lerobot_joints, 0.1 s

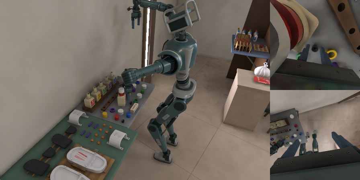R joints 141 27 -127 65 -47 101 -153, 505 -237 463, 0 0 -100, 0 -100 0, 110. L joints 92 61 -125 121 -107 62 -77, 344 265 27, 0 0 -100, 62 -78 0, 36. Torso joints 413. Base. Camera -225 1368 985, 34 -74 -58, -91 -42 1
{"right_j1.pos": 140.6, "right_j2.pos": 27.3, "right_j3.pos": -127.4, "right_j4.pos": 65.1, "right_j5.pos": -47.2, "right_j6.pos": 101.2, "right_j7.pos": -152.9, "right_grip.pos": 100, "left_j1.pos": 92.3, "left_j2.pos": 61.1, "left_j3.pos": -125.0, "left_j4.pos": 121.3, "left_j5.pos": -107.3, "left_j6.pos": 61.5, "left_j7.pos": -77.3, "left_grip.pos": 33, "t1.pos": 413.2, "forward.pos": 0.0, "left.pos": 0.0, "turn_left.pos": 0.0}

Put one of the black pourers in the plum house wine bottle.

{"right_j1.pos": 140.6, "right_j2.pos": 27.3, "right_j3.pos": -127.4, "right_j4.pos": 65.0, "right_j5.pos": -47.2, "right_j6.pos": 101.2, "right_j7.pos": -152.9, "right_grip.pos": 100, "left_j1.pos": 92.3, "left_j2.pos": 61.1, "left_j3.pos": -125.0, "left_j4.pos": 121.3, "left_j5.pos": -107.3, "left_j6.pos": 61.6, "left_j7.pos": -77.3, "left_grip.pos": 1, "t1.pos": 413.2, "forward.pos": -0.2, "left.pos": 0.2, "turn_left.pos": 0.0}
